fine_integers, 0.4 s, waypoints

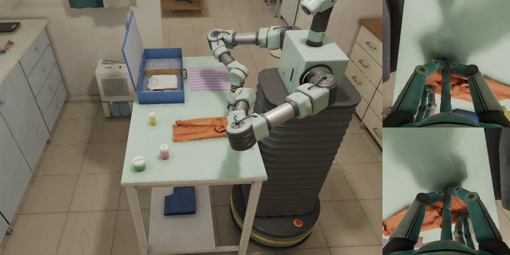R 313 -58 858, 5 14 -99, -47 87 10, 4, tips 0 -6 148, 10 6 148, -10 7 148. L 317 60 857, 5 -14 -99, 48 87 -10, 4, tips 0 8 148, 7 -6 148, -10 -7 148. Base. Camera 577 1143 1855, -3 -75 -66, -100 5 -1
31347,-5849,85833,-7422,29596,1854,399,0,-643,14805,971,593,14803,-992,706,14850,31696,6040,85746,7507,29575,-1924,386,0,838,14769,725,-581,14783,-965,-734,14787,0,0,0

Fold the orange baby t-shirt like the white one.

31708,-5823,87446,-7425,29596,1827,0,0,454,14227,-439,-244,14016,418,-256,14053,32076,6025,87442,7499,29571,-1913,0,0,-204,14285,-380,196,14051,350,137,14095,2,-18,-4
